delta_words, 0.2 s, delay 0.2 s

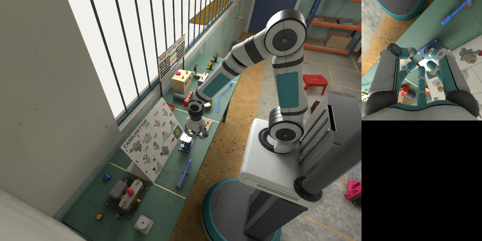R 72 789 633, 4 100 6, -87 0 49, 34, tips 0 -31 147, 20 -7 147, 12 16 147, -13 18 147, -20 -6 147. Base. Camera 935, -1 73 68, 100 1 0

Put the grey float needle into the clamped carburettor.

R right 17 up 1 away 43 cw 1 tipleft 1 close 25t500516496i485505493m490487493r510485493l516505493
